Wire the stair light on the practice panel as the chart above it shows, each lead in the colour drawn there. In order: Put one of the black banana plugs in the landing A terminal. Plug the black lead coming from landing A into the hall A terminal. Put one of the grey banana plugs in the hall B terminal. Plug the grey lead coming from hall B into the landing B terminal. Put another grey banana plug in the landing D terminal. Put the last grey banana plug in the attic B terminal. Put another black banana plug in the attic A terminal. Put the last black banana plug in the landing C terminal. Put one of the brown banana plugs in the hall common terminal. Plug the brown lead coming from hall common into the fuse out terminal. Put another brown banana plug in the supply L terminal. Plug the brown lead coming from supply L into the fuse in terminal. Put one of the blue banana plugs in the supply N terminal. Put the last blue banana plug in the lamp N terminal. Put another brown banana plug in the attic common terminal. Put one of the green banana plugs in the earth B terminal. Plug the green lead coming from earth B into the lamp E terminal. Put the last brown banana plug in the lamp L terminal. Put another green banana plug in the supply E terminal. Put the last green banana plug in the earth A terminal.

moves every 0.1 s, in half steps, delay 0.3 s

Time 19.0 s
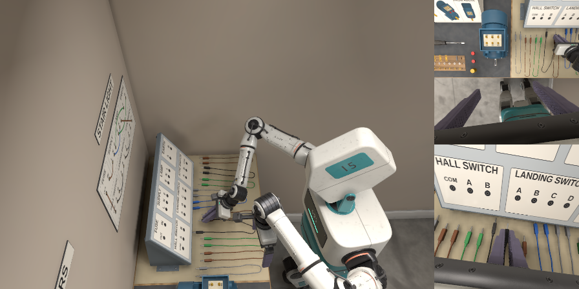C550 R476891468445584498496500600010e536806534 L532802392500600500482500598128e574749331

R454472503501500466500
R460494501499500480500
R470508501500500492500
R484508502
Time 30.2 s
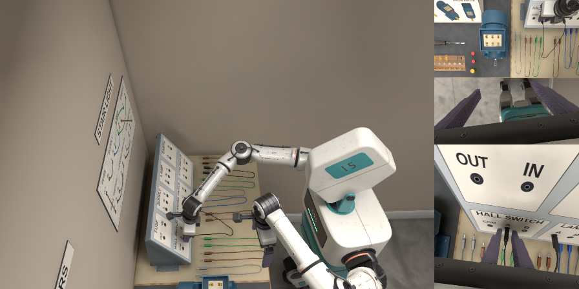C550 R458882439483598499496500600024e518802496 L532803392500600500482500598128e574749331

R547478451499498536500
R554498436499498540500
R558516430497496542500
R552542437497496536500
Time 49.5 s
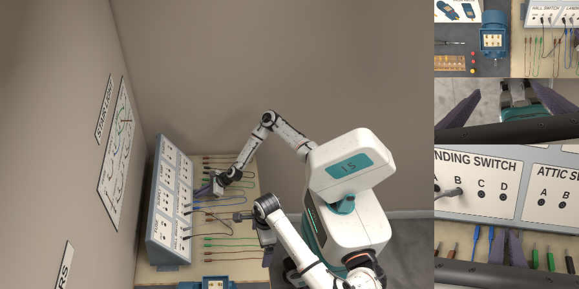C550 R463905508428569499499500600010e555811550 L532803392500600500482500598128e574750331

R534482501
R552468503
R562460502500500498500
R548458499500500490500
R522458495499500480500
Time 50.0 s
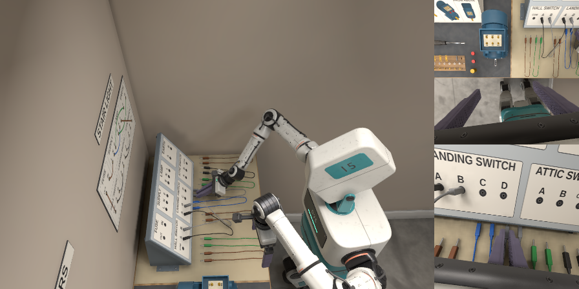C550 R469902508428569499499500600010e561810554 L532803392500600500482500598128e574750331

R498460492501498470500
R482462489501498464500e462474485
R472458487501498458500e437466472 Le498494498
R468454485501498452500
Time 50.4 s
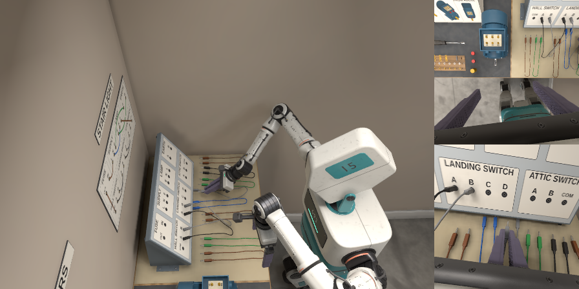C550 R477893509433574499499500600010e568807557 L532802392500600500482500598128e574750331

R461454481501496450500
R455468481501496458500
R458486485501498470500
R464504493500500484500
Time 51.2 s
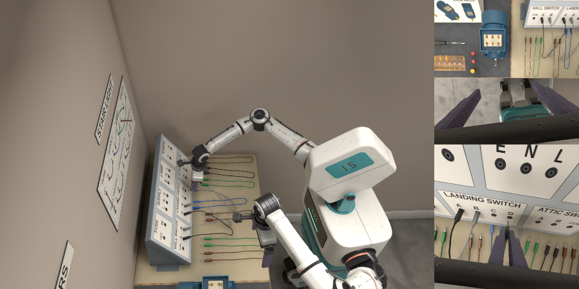C550 R461880503483599499496500600010e538798537 L532803392500600500482500598128e574749331

hold
R498498504500504504500
R500498506502506504500
R496500506
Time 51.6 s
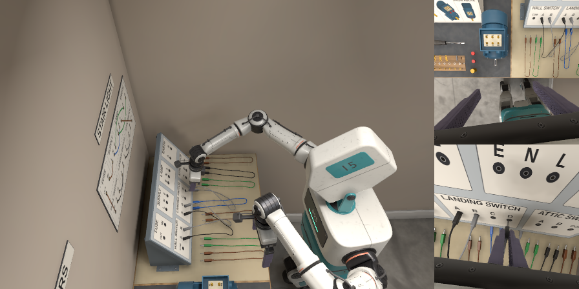C550 R461881503484599499496500600010e538798536 L532802392500600500482500598128e574749331

R492504502
R486506502
R484510502e492498490
R484510502
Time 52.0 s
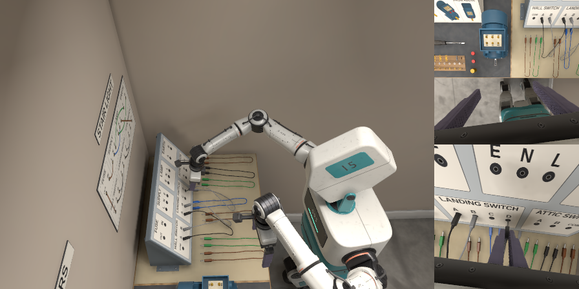C550 R461880504483598500498499600010e538798537 L532802392500600500482500598128e574749331

hold
hold
hold
hold
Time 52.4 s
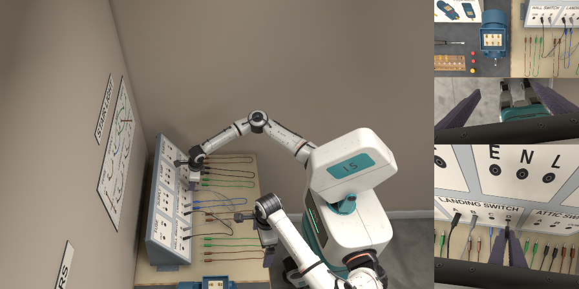C550 R461880504484599501498499600010e537797535 L533802392500600500482500598128e574750331

hold
R488508502
hold
R490508502
hold
R492506500
R490504500
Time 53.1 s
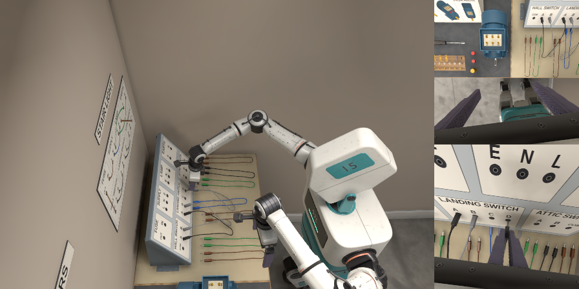C550 R461880504484599501498499600010e537797535 L533802392500600500482500598128e574749331

R490502500
hold
R490500502
hold
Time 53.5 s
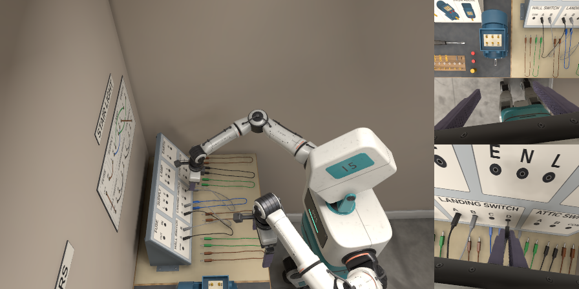C550 R461880504483599501498499600010e537797536 L532802392500600500482500598128e574749331

R490500504
R490502504
R492502504
R494506504
hold
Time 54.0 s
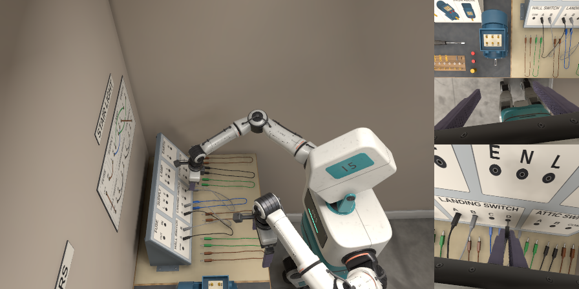C550 R461880504484599500498499600010e537797536 L532802392500600500482500598128e574749331

R494508502
hold
R496510500
R496510498
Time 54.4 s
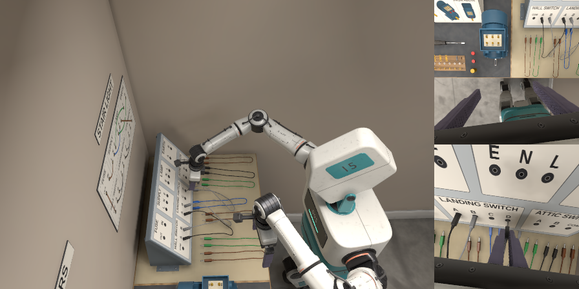C550 R461880504483599500498499600010e538797536 L532802392500600500482500598128e574749331

R498510498
R496508496
hold
R494504496
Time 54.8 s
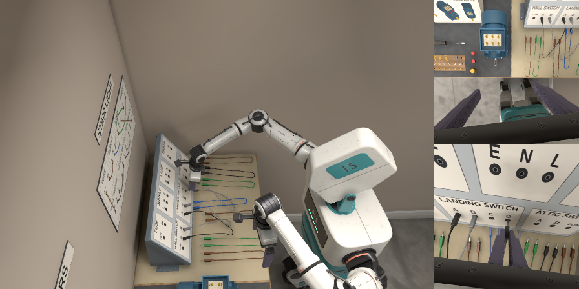C550 R461880504482598501498499600010e538797536 L532802392500600500482500598128e574749331

R494502496
R492500494
R492498496
R490498496
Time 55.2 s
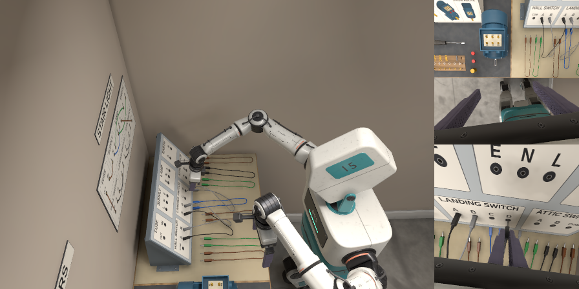C550 R461880504483598501499498600010e538797536 L532802392500600500482500598128e574749331

R490498498
R490498502
R492500504
R492502506
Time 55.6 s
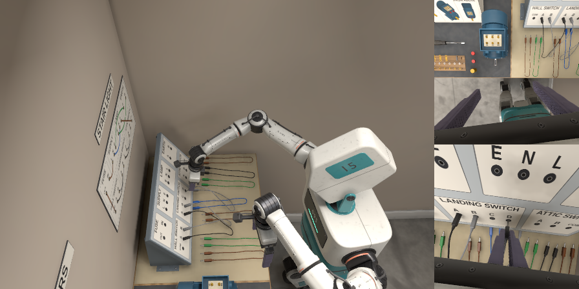C550 R461880503484599501499499600010e537797535 L532802392500600500482500598128e574749331

hold
hold
R498502502500500502500
R496502500500500506500
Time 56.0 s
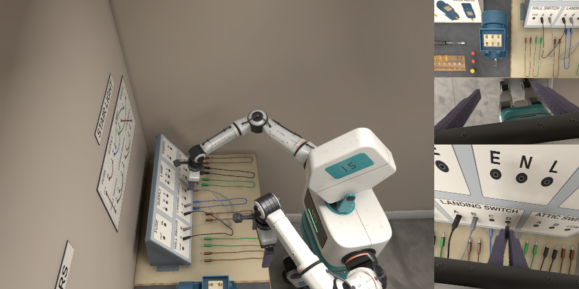C550 R459880504482598500498499600010e537797536 L532803392500600500482500598128e574749331

R492504500500500508500
R490502500500500506500
R490502500498500506500
R490502500498500508500
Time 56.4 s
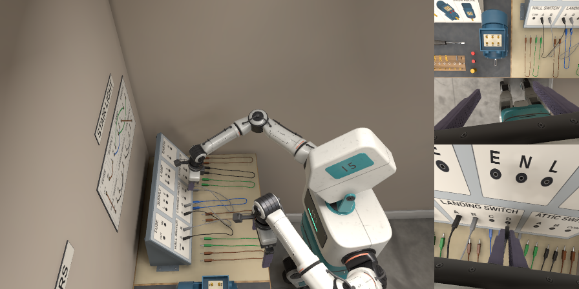C550 R459880504480598500498500600010e538797537 L532802392500600500482500598128e574749331

R488502500500500508500
R488500500500500508500
R488500498
R488498498500500506500
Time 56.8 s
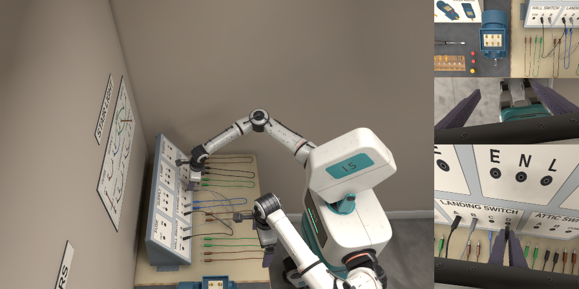C550 R459880504477597499498500600010e539798538 L532802392500600500482500598128e574749331

R488498498500500506500
R488500498500500508500
hold
R498500500500500498500
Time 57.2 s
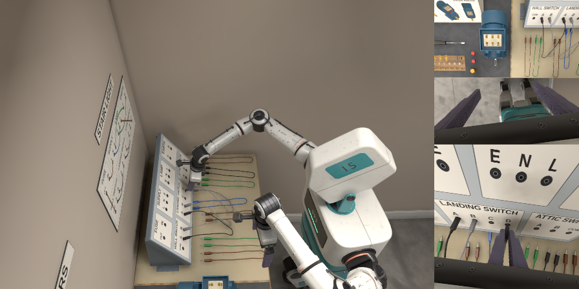C550 R458881504475597499498500600010e540798538 L532802392500600500482500598128e574749331

R500500500
hold
hold
hold
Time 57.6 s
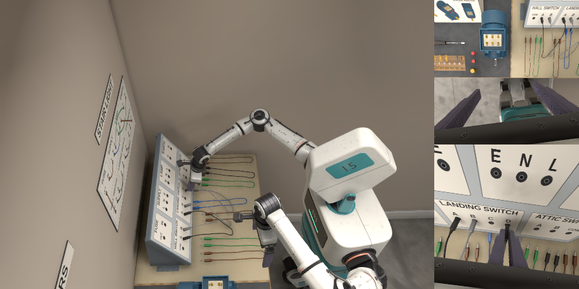C550 R458881504474597500498500600010e540798538 L532802392500600500482500598128e574749331

R492502500502500490500
R486504500501500482500
R478510499
R470514499500500504500
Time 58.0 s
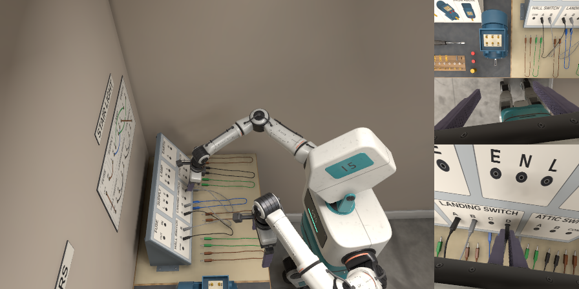C550 R458881504475597500498500600010e538798537 L532802392500600500482500598128e574749331

R468516499
hold
hold
hold
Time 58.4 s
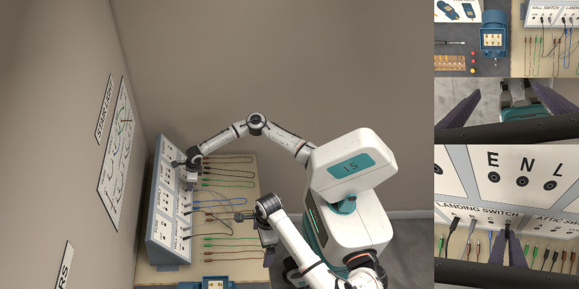C550 R457882504483599500497499600010e534799532 L533802392500600500482500598128e574749331

R488500498500502504500
R496494500500502502500
R498494500500500502500
R498494498500500502514
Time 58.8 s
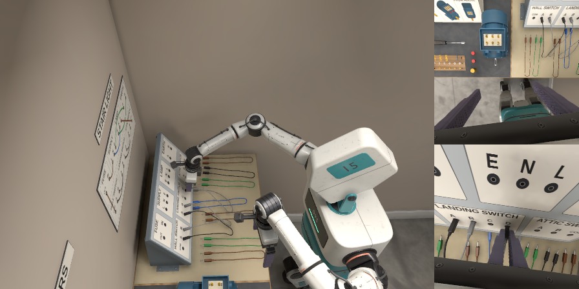C550 R457882504484599500497499600010e534799532 L533802392500600500482500598128e574749331

hold
hold
hold
R502498502
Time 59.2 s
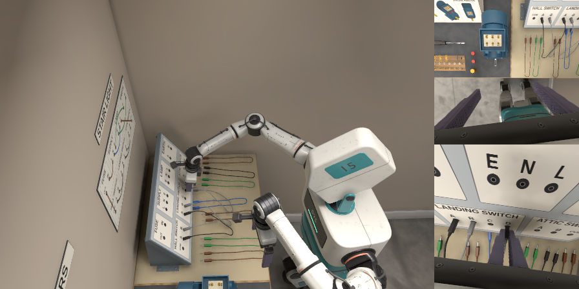C550 R456882503483599500498499600020e535799533 L532802392500600500482500598128e574749331

R510486502
R522472503
R536458509500500508500
R551454519498500516476
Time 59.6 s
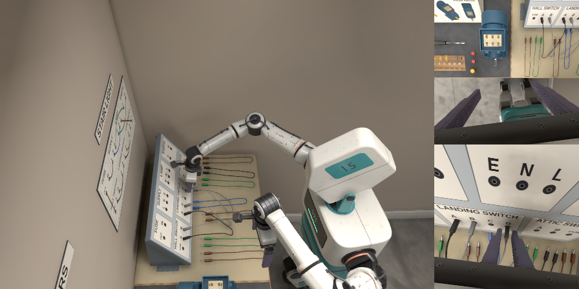C550 R457880503483599501498499600024e536798534 L532803392500600500482500598128e574749331

R561466536499502528500
R565482548499502540500
R561502544497500544500
R551518537497500544500
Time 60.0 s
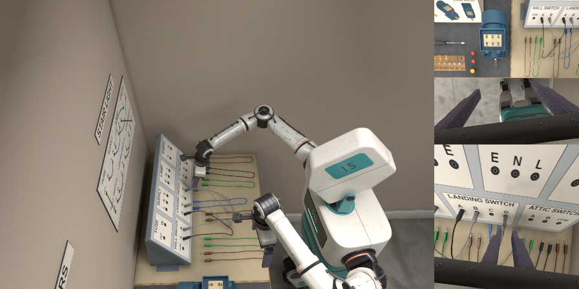C550 R466872507474596500498499600024e544796542 L532803392500600500482500598128e574749331

R527548525499500536500
R498574514499500526500
R472586507500500514500
R458582503500500506519
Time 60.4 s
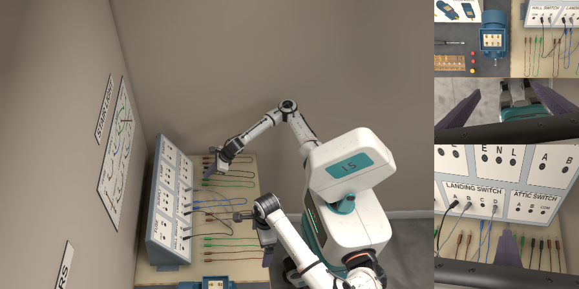C550 R478874516444583500500500600000e573804559 L532802392500600500482500598128e574749331

R460562499
R472540501
R486518500
R496506500
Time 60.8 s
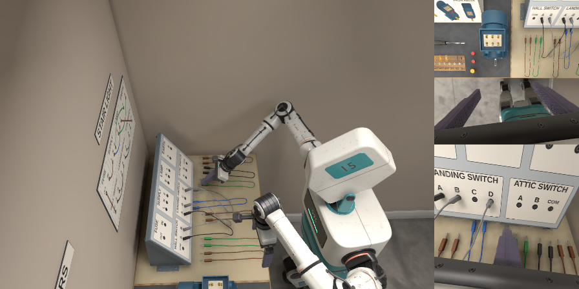C550 R471892517436577499499501600000e568806557 L532803392500600500482500598128e574749331

hold
hold
hold
hold
R492510500
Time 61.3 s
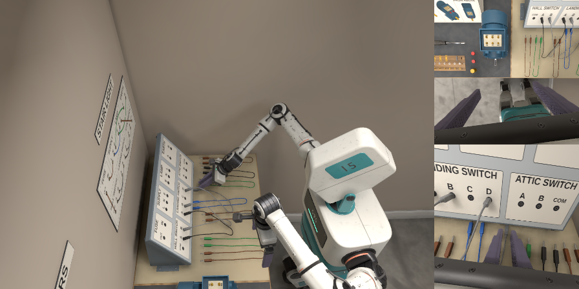C550 R469895517436577499500500600019e565806556 L532803392500600500482500598128e574749331

R484522500500498500500
R478532501
R474536501500498500500
R476532501
R482524501
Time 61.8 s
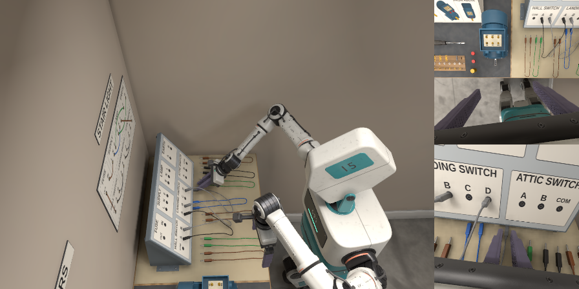C550 R467898517436577499499500600019e563807555 L532803392500600500482500598128e574749331

R490512498
R498504500
R500500500
R500500500500500500481
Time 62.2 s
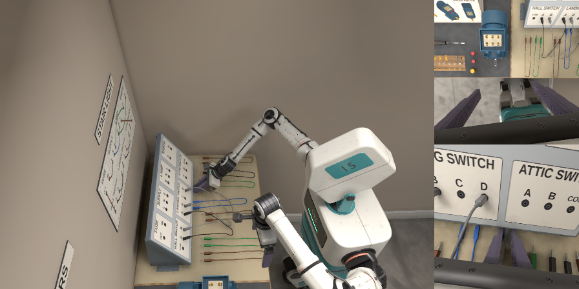C550 R462905517436577498498501600019e557809551 L532803392500600500482500598128e574749331

hold
hold
hold
hold
hold
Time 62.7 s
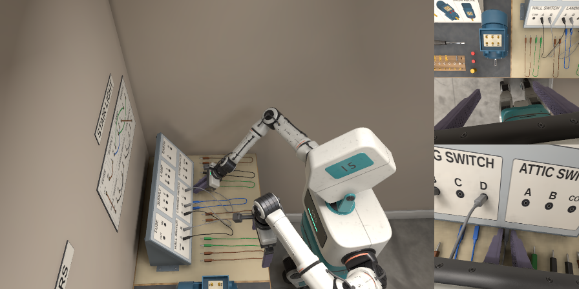C550 R462905517436577498498500600018e557809551 L532803392500600500482500598128e574749331

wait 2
R516492502
R536484501
R560474502
R576466504
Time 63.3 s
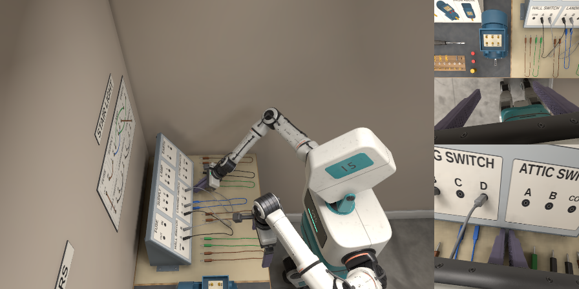C550 R462905517436577498498501600010e556809551 L532803392500600500482500598128e574749331

R566462510500498494500
R542462517502500488500
R507460526501500478500
R481458535501498470500
